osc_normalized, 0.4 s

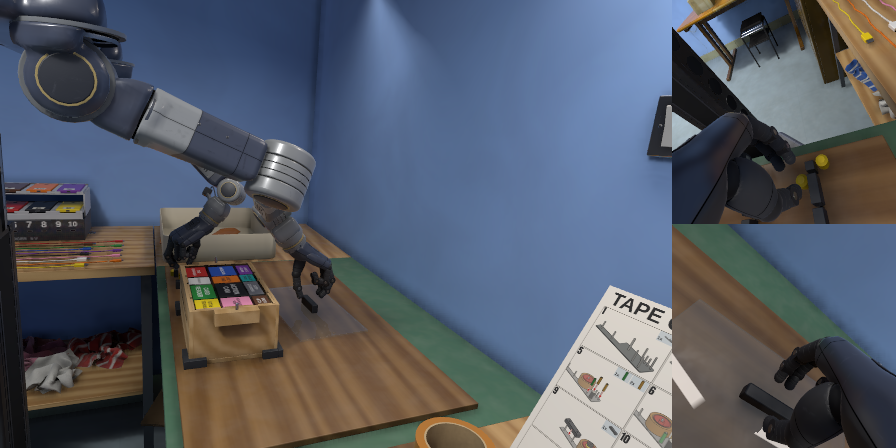R 533 67 58, 0 0 -100, 100 7 0, 37, tips 15 21 125, 23 73 126, 7 72 126, -10 40 66, -21 39 60. L 255 337 62, -5 20 -98, 97 24 0, 21, tips 15 -29 125, 23 -65 125, 6 -65 125, -10 -40 66, -21 -39 60. Base. Camera 172 -905 462, 38 90 -22, 92 -38 8

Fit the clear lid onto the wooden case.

[0.003, -0.004, -0.153, 0.000, 0.000, 0.000, 0.41, -0.001, 0.020, -0.003, 0.000, -0.023, -0.003, -0.002, -0.020, -0.008, 0.001, 0.000, 0.008, -0.003, 0.002, 0.007, 0.001, -0.002, 0.001, 0.000, 0.000, 0.000, 0.55, 0.000, 0.000, 0.000, 0.000, 0.000, 0.000, 0.000, 0.000, 0.000, 0.000, 0.000, 0.000, 0.000, 0.000, 0.000, 0.000, 0.000, 0.000]
